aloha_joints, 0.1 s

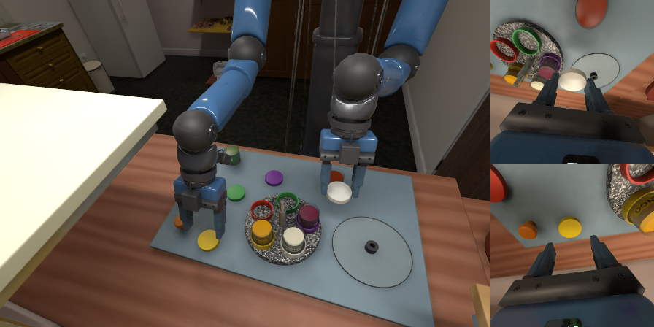R joints -1 33 65 0 -77 0, 703 -203 77, 34 1 -94, -2 100 0, 67. L joints -22 17 99 -10 -98 26, 565 63 126, 33 5 -94, -13 99 0, 50. Torso joints 785. Base. Camera 920 15 553, -64 -29 -72, -31 94 -10
[-0.379, 0.291, 1.728, -0.172, -1.715, 0.462, 0.54, -0.022, 0.572, 1.127, -0.003, -1.353, 0.001, 0.72, 0.785, 0.000, 0.000, 0.000]

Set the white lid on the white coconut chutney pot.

[-0.420, 0.424, 1.522, -0.227, -1.672, 0.658, 0.43, -0.018, 0.574, 1.081, -0.001, -1.307, 0.000, 0.72, 0.785, 0.000, 0.000, 0.000]
